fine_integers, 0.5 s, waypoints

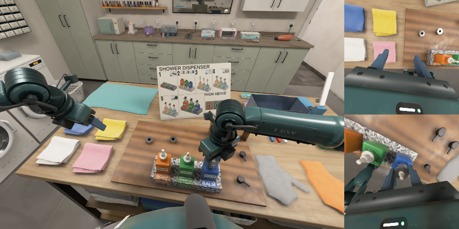R 385 -86 145, 1 0 -100, 61 -79 0, 36. L 406 325 238, 40 -7 -91, -17 -98 0, 68. Base. Camera 112 12 580, 74 11 -66, 14 -99 0
38458,-8590,14473,29738,10089,146,3596,40634,32450,23848,30237,-2629,6465,6777,0,0,0

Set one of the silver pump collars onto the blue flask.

38430,-8584,14197,30978,-5498,98,0,40724,32517,23865,30200,-2766,6450,6777,-67,15,-2
